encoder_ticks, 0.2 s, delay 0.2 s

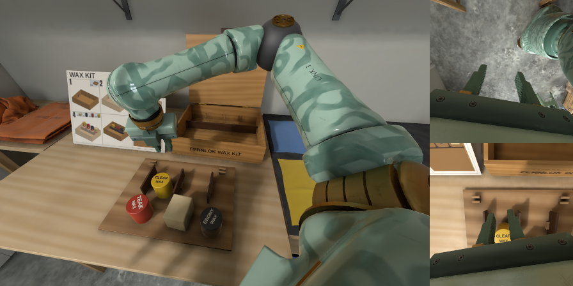R joints 134 36 -115 110 124 -99 140, 538 -199 133, 21 -20 -96, -65 -76 1, 23. L joints 156 58 -110 128 164 -116 35, 378 240 238, -1 0 -100, -94 -34 0, 54. Torso joints 193. Base. Head -46 40. Camera 193 -61 435, 53 -55 -64, -72 -70 0
3576,2463,745,3300,3463,916,3644,23,3826,2706,798,3501,3910,734,2445,54,193,0,0,2048,1525,2504

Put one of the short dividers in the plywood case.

3578,2295,719,3241,3500,940,3823,23,3825,2706,798,3501,3910,734,2445,54,193,0,0,2048,1525,2505
